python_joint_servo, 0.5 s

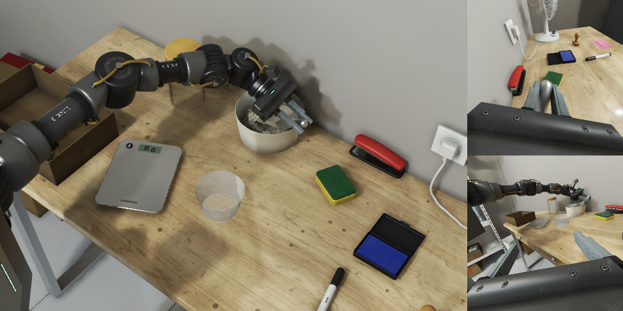R joints 44 38 -39 113 -47 24 -122, 460 -49 1006, -8 99 -7, 100 8 4, 110. L joints 92 52 -112 43 -5 53 -115, 752 492 999, 65 -65 -40, -76 -57 -31, 22. Torso joints 670. Camera 470 -540 2080, 7 66 -75, 99 -12 -1
right.servo_j([0.762, 0.668, -0.684, 1.978, -0.821, 0.414, -2.130])
right.gripper.move(0.110)
left.servo_j([1.604, 0.905, -1.960, 0.758, -0.084, 0.932, -2.006])
left.gripper.move(0.022)
torso.move(0.670)

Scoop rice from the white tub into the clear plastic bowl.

right.servo_j([0.761, 0.669, -0.683, 1.981, -0.820, 0.414, -2.129])
left.servo_j([1.824, 0.777, -2.277, 0.818, -0.300, 0.801, -2.084])
left.gripper.move(0.000)
